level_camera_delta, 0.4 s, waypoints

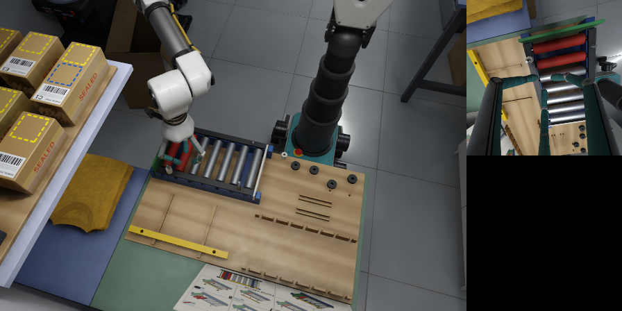R -151 857 478, -1 100 0, 84 1 54, 34, tips 0 -23 199, 20 12 199, -20 12 199. Base. Camera 1765, -1 87 49, 100 2 0

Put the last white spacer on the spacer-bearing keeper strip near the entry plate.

R667525536500473499501t500500500i500500500m500500500
